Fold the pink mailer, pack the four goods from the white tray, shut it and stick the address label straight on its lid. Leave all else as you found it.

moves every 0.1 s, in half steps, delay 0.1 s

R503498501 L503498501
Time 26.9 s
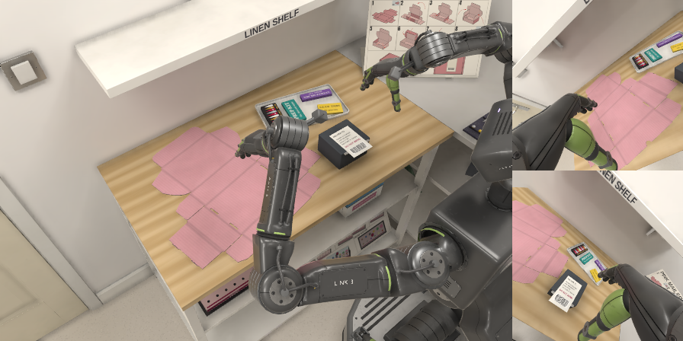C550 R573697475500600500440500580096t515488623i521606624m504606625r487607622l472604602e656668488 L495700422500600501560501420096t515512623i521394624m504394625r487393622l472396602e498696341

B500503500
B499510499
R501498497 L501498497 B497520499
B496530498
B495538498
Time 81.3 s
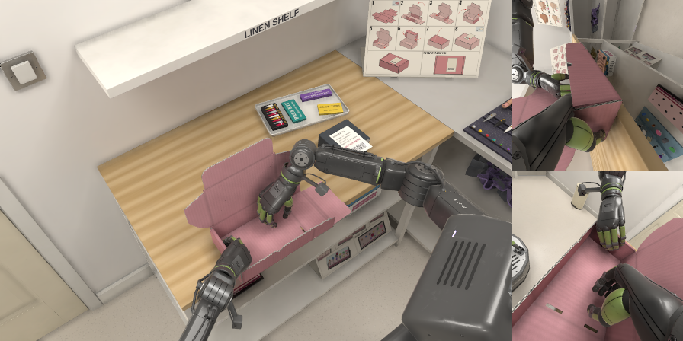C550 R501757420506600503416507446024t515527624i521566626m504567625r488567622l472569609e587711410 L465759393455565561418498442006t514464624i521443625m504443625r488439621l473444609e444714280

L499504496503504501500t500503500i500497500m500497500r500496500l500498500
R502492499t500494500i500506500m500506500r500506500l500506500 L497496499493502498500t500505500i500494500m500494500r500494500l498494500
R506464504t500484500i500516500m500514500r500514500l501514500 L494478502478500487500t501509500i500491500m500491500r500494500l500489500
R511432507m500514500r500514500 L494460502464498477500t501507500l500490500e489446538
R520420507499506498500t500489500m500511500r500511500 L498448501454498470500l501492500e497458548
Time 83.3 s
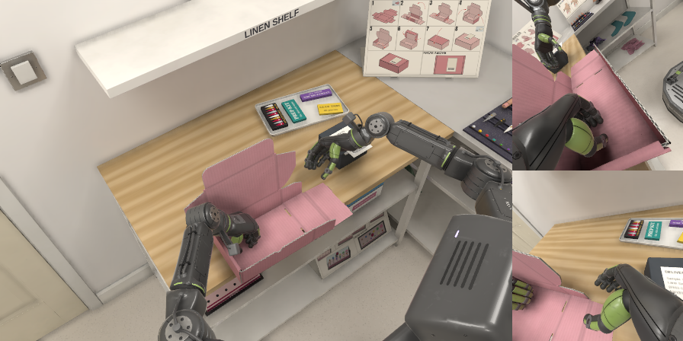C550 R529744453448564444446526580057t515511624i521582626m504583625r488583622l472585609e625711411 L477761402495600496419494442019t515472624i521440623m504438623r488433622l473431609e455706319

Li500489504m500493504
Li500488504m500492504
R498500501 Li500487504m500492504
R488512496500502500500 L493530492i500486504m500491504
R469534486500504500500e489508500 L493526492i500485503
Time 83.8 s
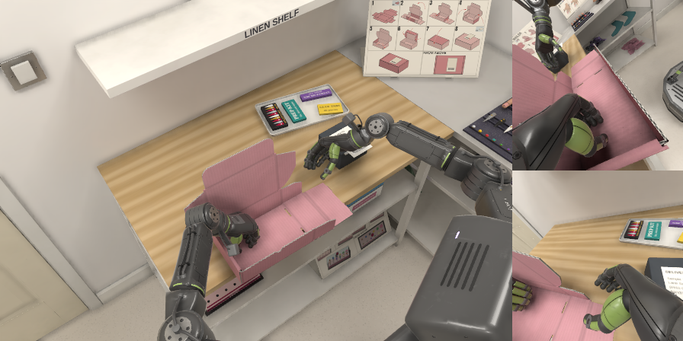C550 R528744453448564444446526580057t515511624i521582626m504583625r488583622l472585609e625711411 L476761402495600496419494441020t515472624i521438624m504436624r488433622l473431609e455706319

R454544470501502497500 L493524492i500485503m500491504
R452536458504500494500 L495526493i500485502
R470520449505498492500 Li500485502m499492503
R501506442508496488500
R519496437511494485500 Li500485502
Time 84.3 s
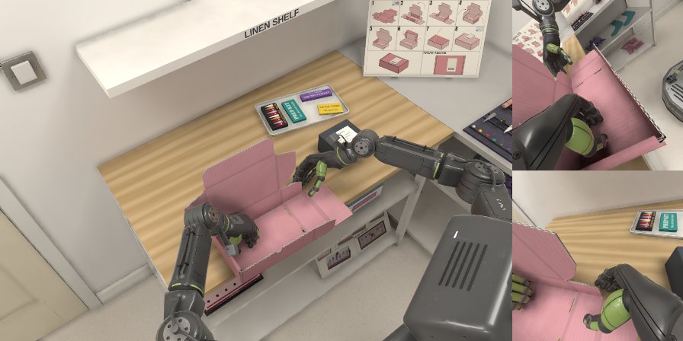C550 R520752443451568446448526581057t515511624i521582626m504583625r488583622l472585609e623713411 L476761402495600496419493442023t515472624i521435625m504433625r488433622l473431609e455705318

R517490432513490484500 Li500485502
R501490429516488485500
R480490431518488491500 Li500484502
R463494437524490495500
R452498448534492500500e472502506
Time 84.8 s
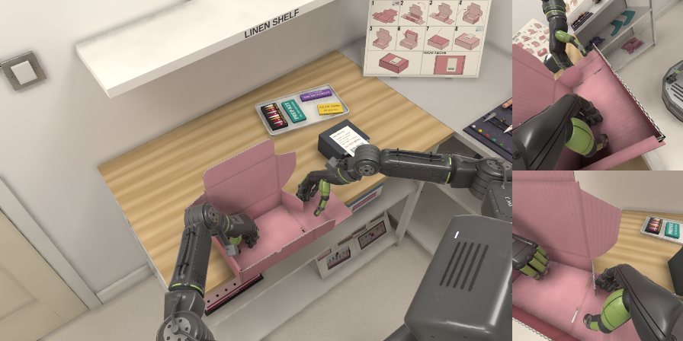C550 R521751426463581455444519581058t515511624i521584626m504583625r488583622l472585609e629709411 L476761402495600496419493442024t515472624i521435625m504433625r488433622l473431609e455705318

R444504459544496503500i501498500 Li500484502
R440508471552498506500 Lm499494504
R439512487556500507500i501499499 Li501484503
R439512508558504506500
R453510516544504504500
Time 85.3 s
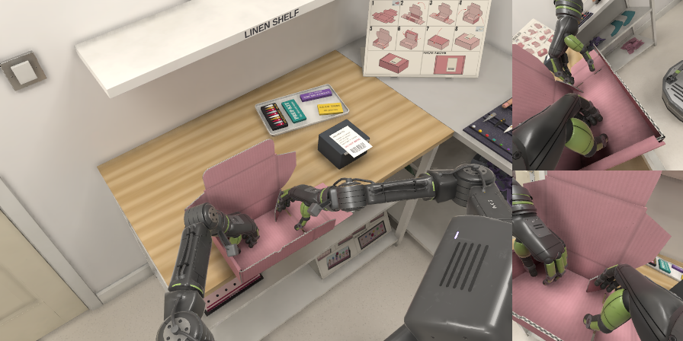C550 R506753419460591494443481580057t515511624i521581625m504583625r488584622l472585609e618715411 L476760402495600496419493442024t515472624i521434625m504433626r488433622l473431609e455705318

R476504511522502502500i500501500 Lm499494503
hold
Li501485501
Ri500501501m500503500 Lm499494502
R505480496
R514440482499500498500e507468512
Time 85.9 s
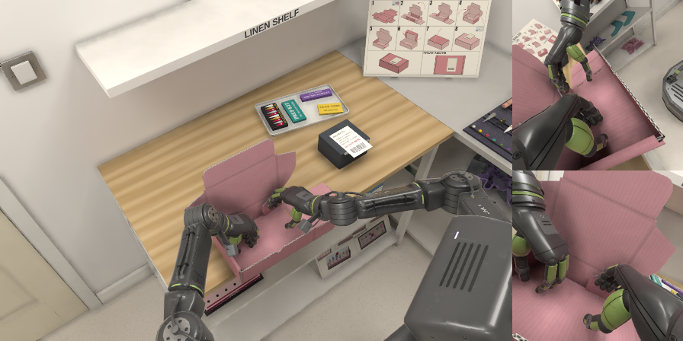C550 R502754421459591508445468577056t515511624i521582625m504581625r488584622l472585609e612720410 L476760402495600496419493442025t515472624i521433626m504433626r488433622l473431609e455705318

R529418480499494492500m500503500e519444521
R546422491499482481500m500501500
R569444495513472482500m500499500 Li501487502m499495503
R596468487533468498500
R606496475547478510500
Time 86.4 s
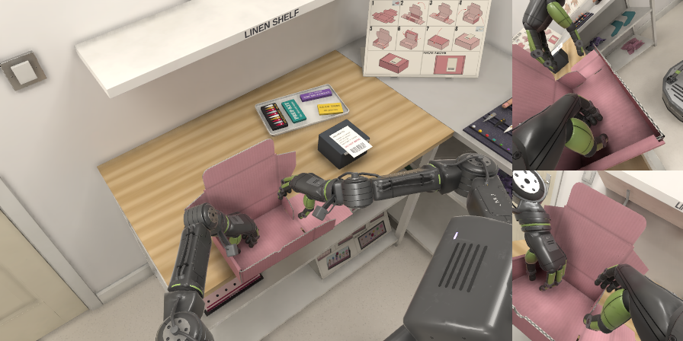C550 R512737418466594508434470569058t515511624i521583626m504584625r488584622l472585609e620707413 L476761402495600496419494442025t515472624i521432625m504433625r488433622l473431609e455705318

R594510466547498516500e607540449 Lm499495502
R575522465539514519500
R549550477526526518500 Li500487502
R525570493515528516500
R494554519505514509500
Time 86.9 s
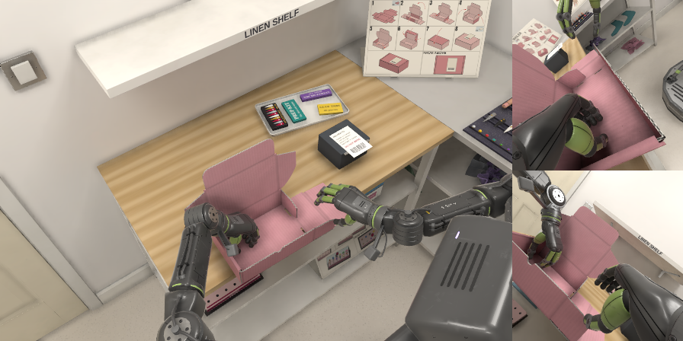C550 R534741412455579541441439553058t515511624i521583626m504583625r488584622l472585609e644716402 L476761402495600496419493441024t515472624i521433625m504433625r488433622l473431609e455705318

R469526542501496502500 Li501488502
R450506553499484498500e478482521
R439500547496478495500
R427496532489476489500
R420496513484476480500
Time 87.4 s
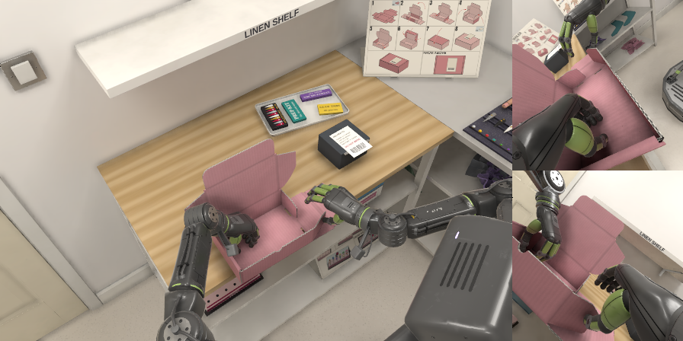C550 R526748421452578541440437550058t515510624i521583626m504583625r488584622l472585609e639719403 L476761402495600496419493441024t515472624i521433625m504433625r488433622l473431609e455705318

R419496495481476473500t500502500 Li500489502
R422498476479476467500
R433502459478476464500t501503500
R448506447479476461500e412438527
R468508437481476460500e424442518
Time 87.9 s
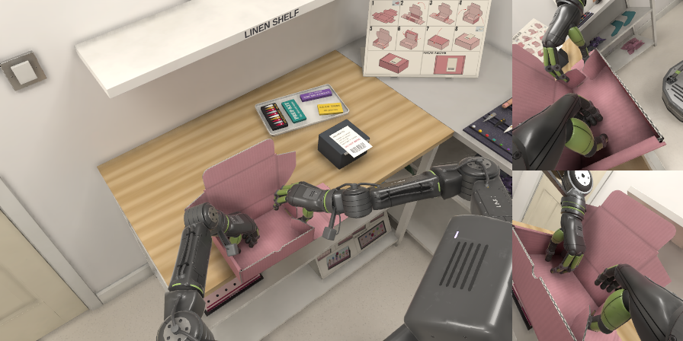C550 R506748417468593517417464542058t514510624i521583626m504583625r488584622l472585609e618709413 L476761402495600496419493441024t515472624i521433625m504434625r488433622l473431609e455705318

R483508438484478463500t502502500
R494506462489486476500t502501500 Lm500495502
R503490492496500495500
R521448526504520516500t502499500
R545416551505538530500t502498500 Li500490502
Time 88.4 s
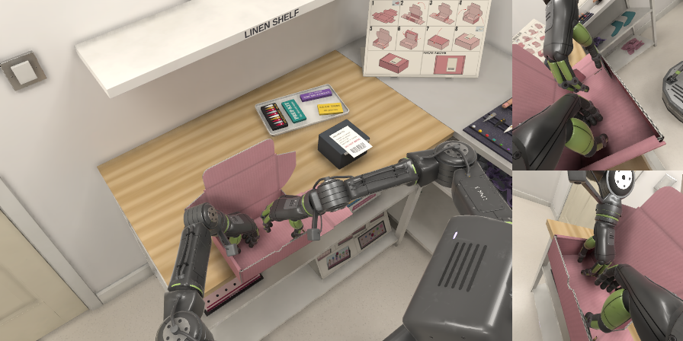C550 R503749405491600503406491532055t515514624i521583626m504583625r488584622l472585609e605699416 L476761402495600496419494442024t515472624i521433625m504434625r488433622l473431609e455705318

R583438560489554528500t501498500
R618480556469562520500t499498500e623502481
R644504548455562517500e640496464
R658514538450558515500e655488445
R655530531448552520500e656482426
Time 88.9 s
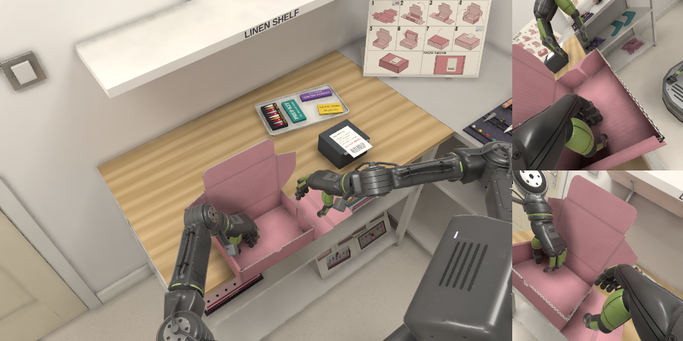C550 R526738419471596496435483574057t516511624i521583626m504583625r488584622l472585609e633698412 L476761402495600496419494441024t515472624i521433625m504434625r488433622l473431609e455705318

R646550524450546526500
R641574517448540533500
R621582509453532533500
R573552506474520521500
hold
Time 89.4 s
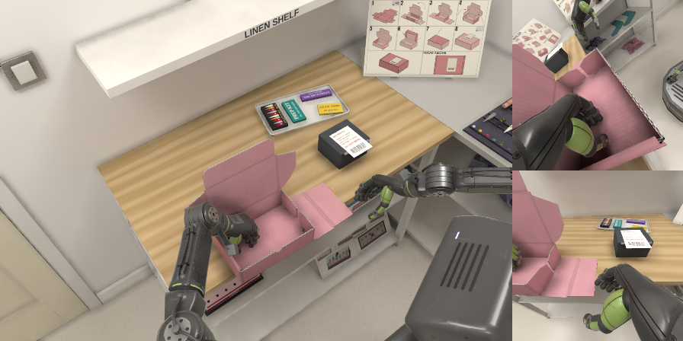C550 R563752424442576471469513594057t515511624i521583626m504583625r488584622l472585609e668692390 L476761402495600496419493441024t515472624i521433625m504434625r488433622l473431609e455706318

hold
R494500500499498498500
hold
hold
R490526497498512505500
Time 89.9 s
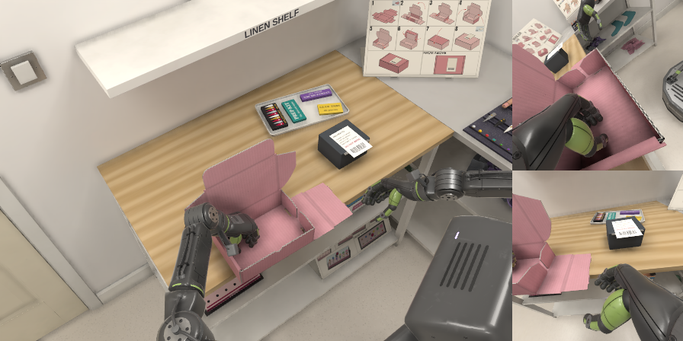C550 R566754424439573470472516595057t515511624i521583626m504583625r488584622l472585609e670691388 L476761402495600496419493441024t515472624i521434625m504434625r488433622l473431609e455705318

R484554491493522511500 Li500490503
R475566486493518511500
R469568486498510505500
R458556484
R444536476
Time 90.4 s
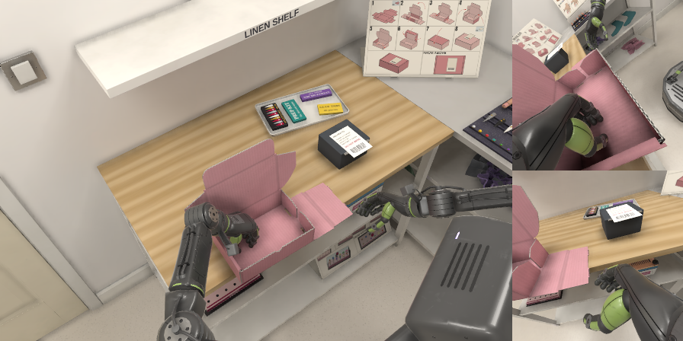C550 R562767422431568475482517597057t515511624i521583626m504583625r488584622l472585609e665698392 L476760402495600496419493441024t515472624i521435626m504432626r488433622l473431609e455705319

R450496481 Li500489501
R470448490 Li500488501
R485420499506490500500 Lm500497501
R484416502516472503500
R482434503520460503500
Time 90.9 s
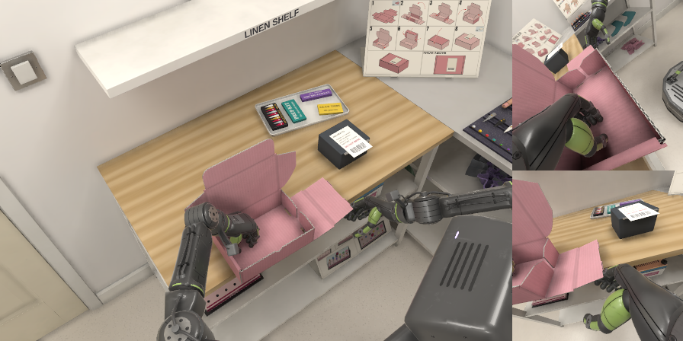C550 R553762418432569475480516597057t515511624i521583626m504583625r488584622l472585609e661701395 L476760402495600496419493441024t515472624i521434626m504432625r488433622l473431609e455705319

R482456505522458502500i500500499 Lm500498501
R482470505522458502500 Li500488501
R483474506524458502500
R483478506527460503500i500501500
R484482508526462501500 Lm501499502
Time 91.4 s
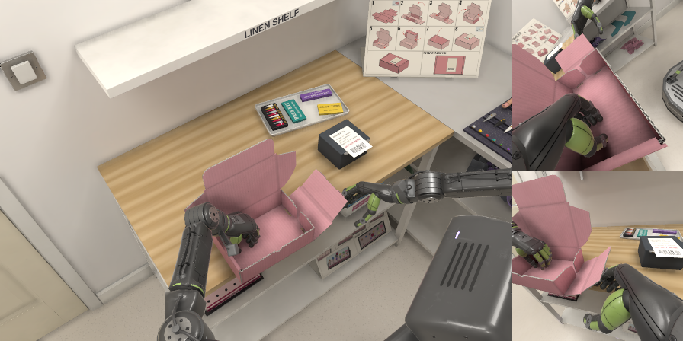C550 R549750419442574465445496584057t515511624i521582625m504583625r488584622l472585609e661695396 L476761402495600496419493441024t515472624i521434625m504432625r488433622l473431609e455706319

R484486508525464499500
R482486509528462500500 Li500488502
R476484509532454501500e479528512
R472482511535450502500
R464484512538446509500 Li500488503m500499503
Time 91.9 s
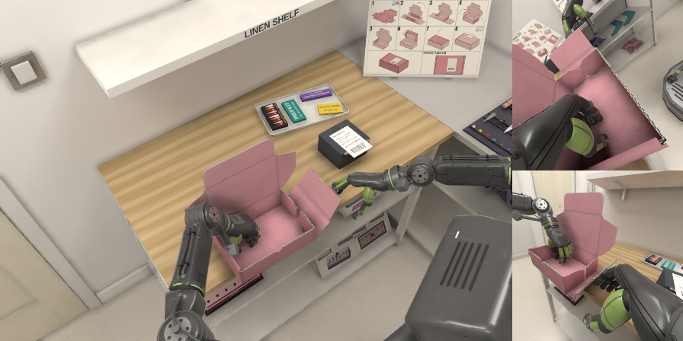C550 R545746421453582467420477555057t515511624i521582625m504583625r488584622l472585609e657697400 L476761402495600496419493442024t515472624i521434625m505433625r488433622l473431609e455705318

R454482513542440516500i500501501
R446484514542436525500
R438490517541434534500 Lm499499502
R427498515535436540500i500502500
R413506514525440544500
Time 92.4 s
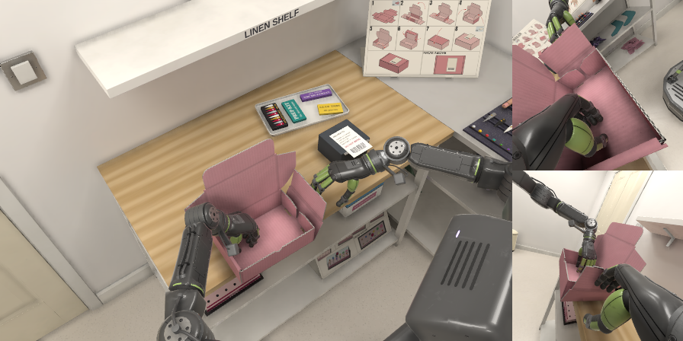C550 R533742425454585473413451493057t515511624i521582626m504583625r488584622l472585609e640710406 L476760402495600496419493442024t515472624i521434626m504433626r488433622l473431609e455705318

R418514503514454536500
R434522491504476522500 Li500487501
R456528487499492509500i500503500e452518499 Li500486501
R469532486499498503500t500502500i500501500m500499500r500499500e473512497 Lm500499501
R481524490t500512500i500489500m500488500r500488500l500489500
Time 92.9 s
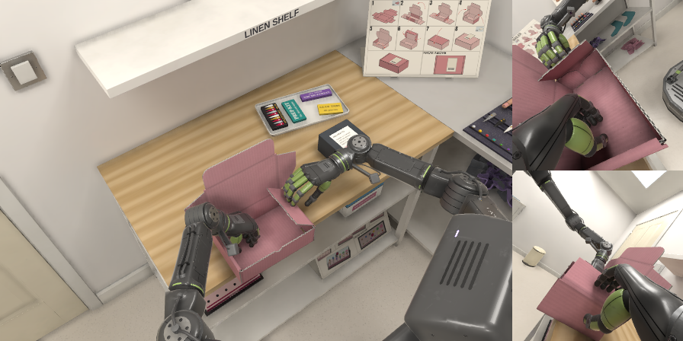C550 R515744425442573463438431461056t515511624i521581626m504583625r488584622l472585609e614722408 L476761402495600496419494442024t515472624i521434625m504434625r488433622l473431609e455705319

R492516497t500512500i500489500
R500508500t500511500i500488499m500488500r500488500l500490500
R503506503t500510500i500501500m500502500l500490500
Rt500501499i500497499m500500499l500496500 Li501489502
R503504503t500502499i500496499m500499499 Li501490502m499500501
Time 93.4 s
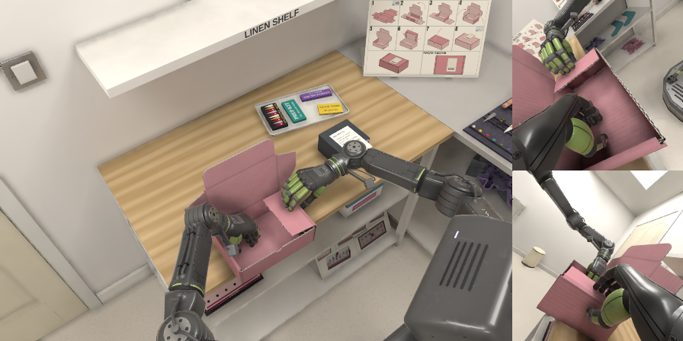C550 R513747424441572463439431461035t515523625i521572625m504574626r488570622l472572610e612723408 L476761402495600496419494442025t515472624i521432625m504433625r488433622l473431609e455705318

R503504503t500501499r500498499
R505504502r500498499
R505504502
R503504503 Li500491502
R503504503
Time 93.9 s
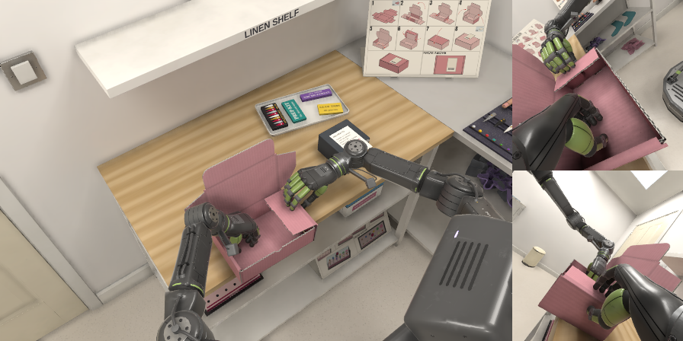C550 R514747424441572463439431461033t515525624i521572625m504574625r488569621l472570610e613723408 L476761402495600496419494442024t515472624i521432625m504434625r488433622l473431609e455705319

R503504503
R503504503i500497500 Lm500499501
R503504503 Li501491502
R503504503 Lm501499501
Li501492502
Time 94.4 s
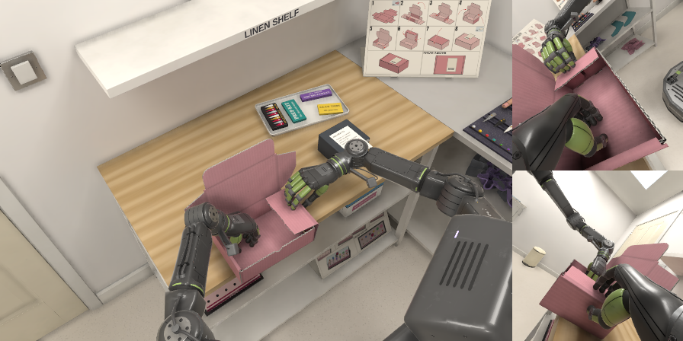C550 R515747425442572463439431461033t515525624i521572625m504574625r488568621l472570610e613723408 L476761402495600496419494441024t515472624i521433625m503434625r488433622l473431609e455705319

hold
Lm500498501
Li500492502
hold
R498500501500500500500 L500500500500500500500i500493502
hold
R499500498t500503500i499494499m500497500l500497500 L500502500
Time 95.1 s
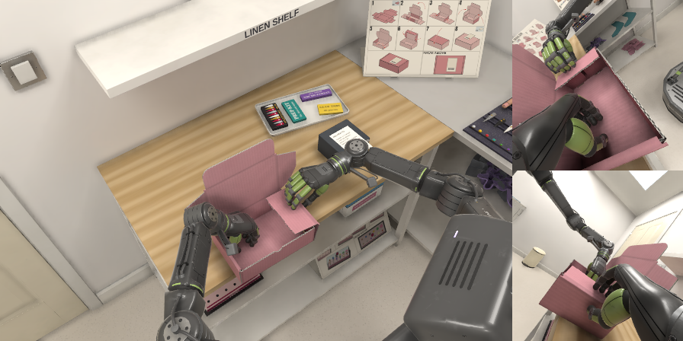C550 R515747425441572463440430461032t515525624i521571625m504573625r488568621l472570610e613723408 L476760402496600496419495441027t515472624i521429627m504433626r488433622l473431609e455705318

Li499497500m500501499
Rt500504499m500497500 Li499498500
Rm500497500l500498500 Li499500500
R501502497501500497500t501505499 L499506496
R501506497503500497500 L498512494500500504500i499501500
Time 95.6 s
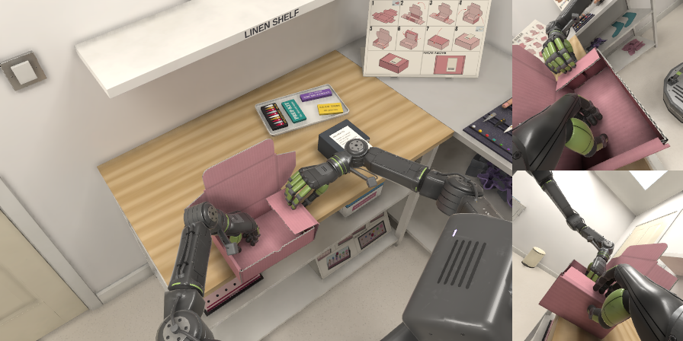C550 R515747425441572463439431461029t515526623i521569625m504571625r488568621l472567610e613723408 L476760402496600496419495441026t515473624i521429627m504434625r488433622l473431609e455705318

R501506497503500497500 L497516493i500501500
R502504499i500495499m500497499l500499500 L495518491498502505500i500502500
Li500502500
Rt501502500
Li500503499
Li500504499
hold
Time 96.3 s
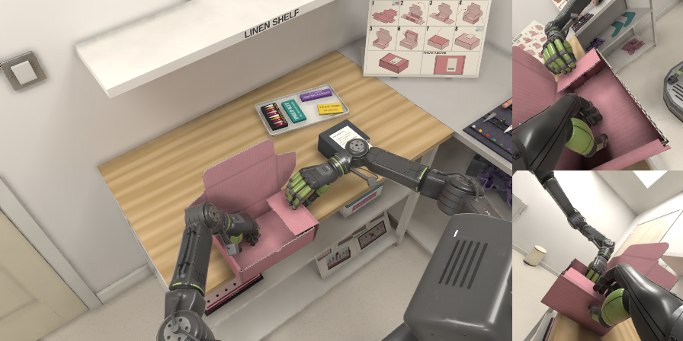C550 R515748425442573464438432461027t515528624i521569625m504571625r488568621l472566610e613723408 L477760403495600497419494442025t515472624i521431626m504434625r488433622l473431609e455706318

R497504497500502496500 Li500505499
R491504493503502492500
R488506490507500489500t500501500i500497500m500498500 Li501506499
R485510489508500486500t500501500i500501500m500500501
R486516490510500481500t500499500i500501500m500501500r500501500l500501500 L493514492
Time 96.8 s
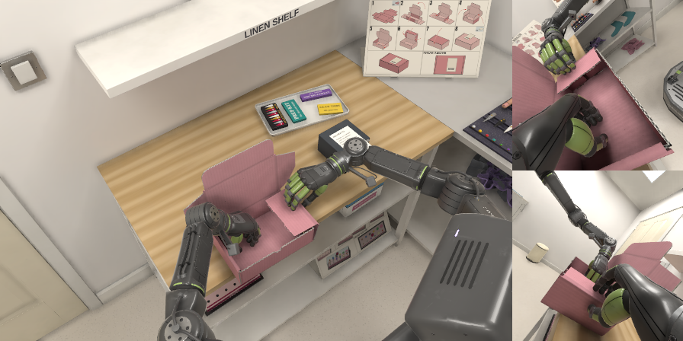C550 R514748424445577466435436459028t515527624i521569625m504571625r488568621l472566610e613722409 L477761402495600497419494442023t515472624i521435625m504434625r488433622l473431609e455706319

R488522492515500477500t500500499m500501500
R490526491517500472500 L495512493499500503500i500500501
R489534489520500467500 Li500499501m500498501
R490540491520500462500t501504500m500498500l501504500 Li500498501
R493536494521500460500t501505500i500495499r500499500e476458516 Li500498501m500498501
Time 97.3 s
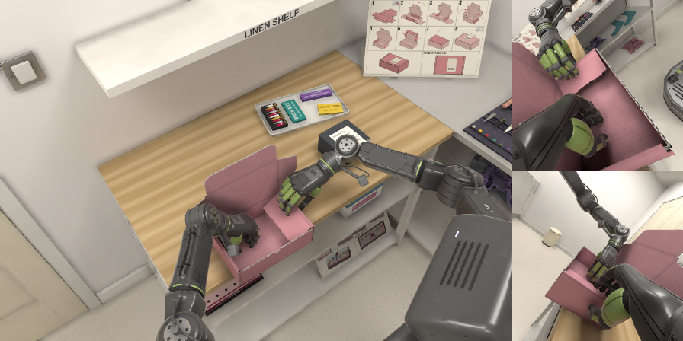C550 R512751423463590478424457452032t515527623i521573625m504574625r487571621l472567610e611716411 L476761402495600497419494442022t515472624i521436625m504434625r488433622l473431609e455706318

R494528496522500462500e471460513
R497526497521500466500t500504499i500495499m500498500l500499500e469468510 Li499497501
R497524497519500471500t500504499i500495499l500499500 Lm500498501
R497518499517500477500t500505499i500494499m500498500r500499500 Li499496501
R500516500512500481500t500505499i500494499m500498500 L496514495
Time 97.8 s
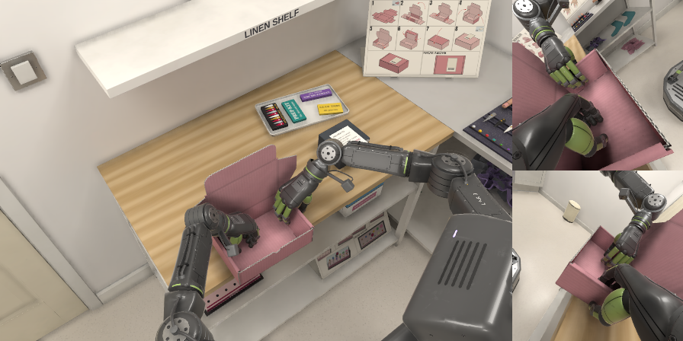C550 R511759423492600495416490447023t516533622i521571625m504572625r487571622l473569610e604708414 L476761402495600497419494442023t515472624i521436625m504434625r488433622l473431609e455706318

R504516500506500487500t500506499i500493500r500498500l500499499
R508516503t501507498i500492499m500497499 Li500496502m500498502
R511516507t501508498
R514516508502500495500t501508497i500490498 Li500495501
R515516507t501509497m500496499r500497499
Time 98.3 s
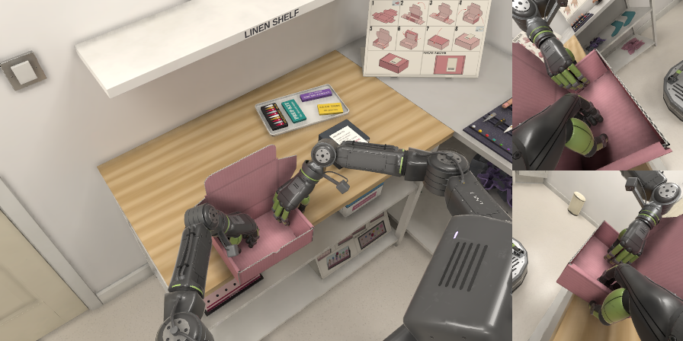C550 R511759423498600499415497447023t516535622i521572625m504572625r487571622l473568609e601706414 L476760402495600497419494442023t515472624i521436626m504433626r488433622l473431609e455706318

R515516507502500493500t501509497i500488497m500495499 Li500494501
Rt501510497i500487497m500494499
Rt501511497i499486497
R514514508t501512496
Ri499485497m500493499 Li500495501m499500501
Rt501513495i500484497l500499500
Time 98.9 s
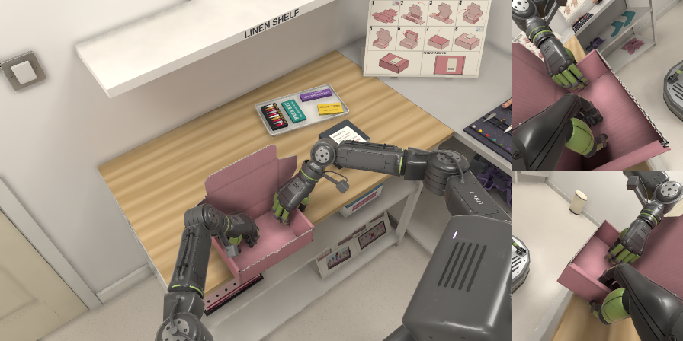C550 R512759423499600500416499446022t516536622i520572625m504573625r487572621l473568609e601705414 L476760402495600497419494442024t515472624i521434626m504432626r488433622l473431609e455706318

Rt501514494i500483496
Rt502515494m501492498r501496499
Rt502516494i500482496
Rt502517493i500482495m501491498
Rt502518493i500481495 Lm500501500
R513514506 Li500494500
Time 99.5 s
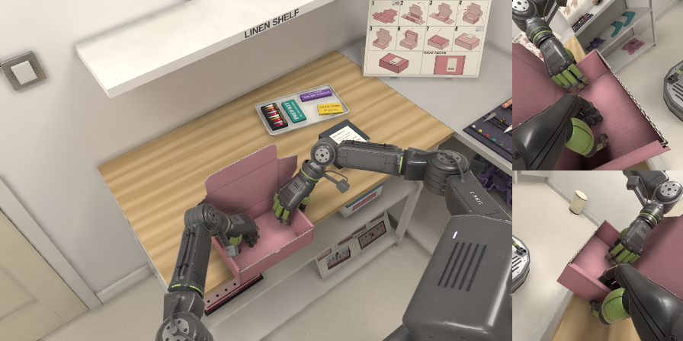C550 R512759423499600500416499446021t516536622i521572625m504572625r488572621l473568609e601705414 L476761402495600497419494442024t515472624i521434626m504433626r488433622l473431609e455706318

hold
hold
hold
Li500495502
hold
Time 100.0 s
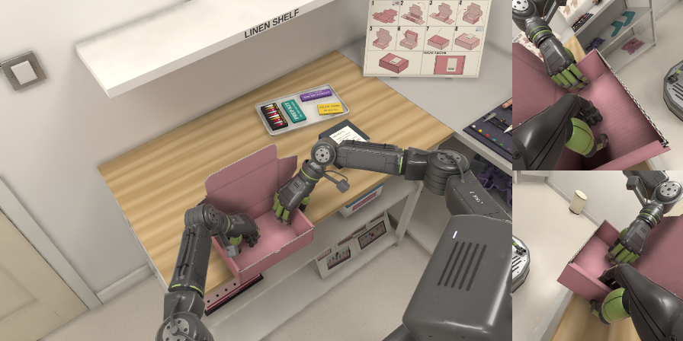C550 R512759423499600500416499446019t516537622i521571625m504571625r488571621l473568609e601705414 L476761402495600497419494442024t515472624i521434624m504433625r488433622l473431609e455706318

Lm501501501
hold
hold
hold
hold
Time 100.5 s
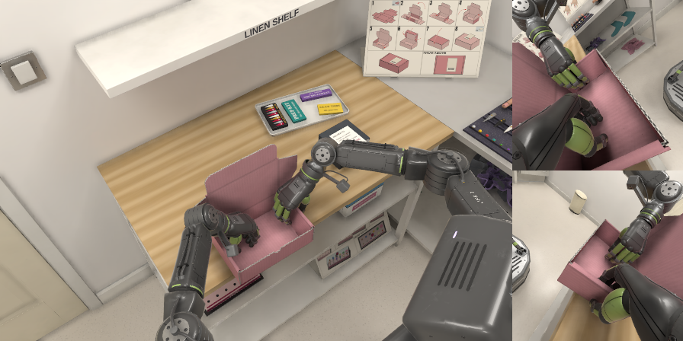C550 R512759423499600500416499446017t516538622i521570625m504570624r488570621l473568609e601705414 L476761402495600497419494442024t515472624i521434625m504434625r488433622l473431609e455706318

Lm500500501
hold
hold
hold
Lm499499500
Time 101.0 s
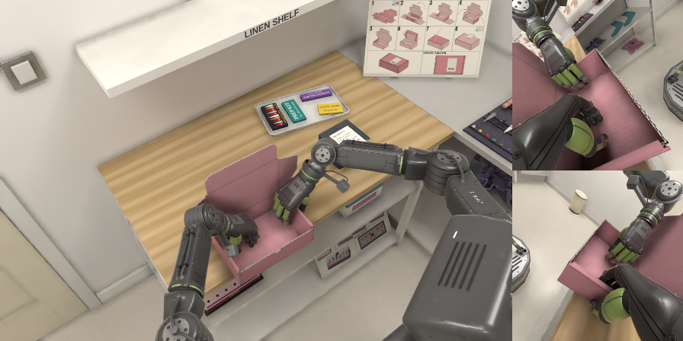C550 R512759423500600500416500446017t516538622i521570625m504570624r488570621l473568609e601705414 L476761402495600497419494442023t515472624i521434625m504434625r488433622l473431609e455706318

hold
hold
Li500495502
hold
R510510503
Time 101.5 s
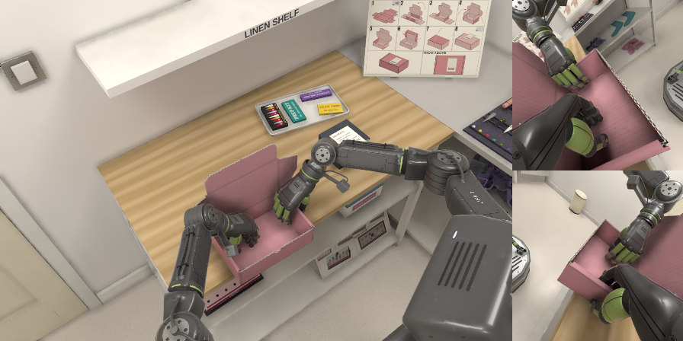C550 R512759423500600500416500447017t516538622i521569625m504570624r488570621l473568609e601705414 L476761402495600497419494442024t515472624i521433625m504434625r488433622l473431609e455706318

R510508503
R510504503
hold
R508502503t501514494r500497500 Li500494501
Ri499485496
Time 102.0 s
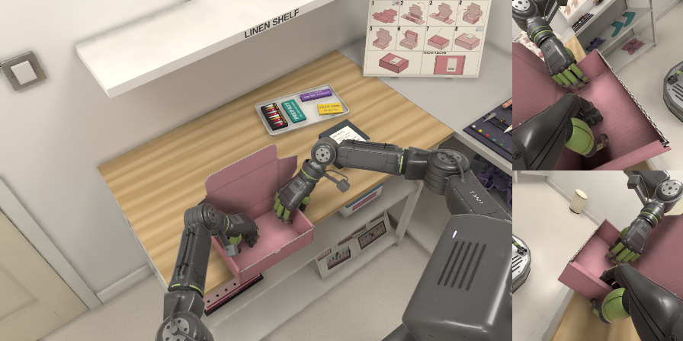C550 R512759423500600500415500447015t516539621i521568624m504569624r488569621l473568609e601705414 L476760402495600497419494442024t515472624i521434626m504433625r488433622l473431609e455706318

hold
Rt501516493i499483495m500493498r500497500
Li500495501
Rt502517493
Rm500494499r500497500
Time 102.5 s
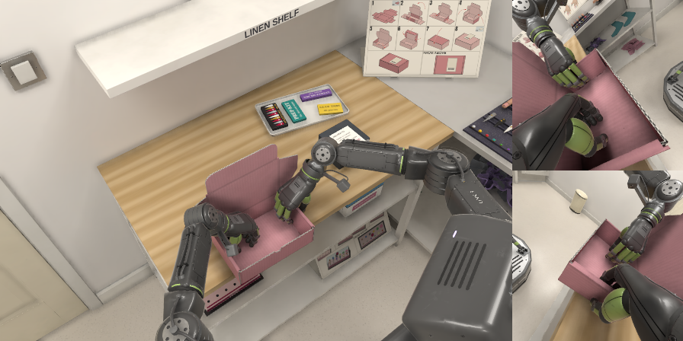C550 R513759424501600500416500446012t516540621i521566624m504567624r488567621l473568609e601705414 L476760402495600497419494442024t515472624i521433626m504433625r488433622l473431609e455706318

R504502500i499484496
Rm500494499r500497500
Li500495501m501500500
Rt502516493i500485496r500497499
R502498499t502517493m500496499
